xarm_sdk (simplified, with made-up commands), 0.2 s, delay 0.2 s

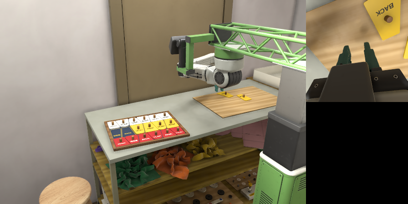R 754 -304 77, -1 0 -100, -16 -99 0, 33. Base. Camera -678 875 762, 84 -38 -39, -42 -91 -3
arm.set_servo_cartesian([753.7, -303.6, 76.7, -179.8, 0.4, -9.4])
arm.set_gripper_position(299)
base.move(0.0, 0.0, 0.0)

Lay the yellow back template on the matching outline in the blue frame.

arm.set_servo_cartesian([778.8, -384.3, 62.2, -180.1, -0.1, -15.0])
base.move(-0.1, 0.2, 0.0)
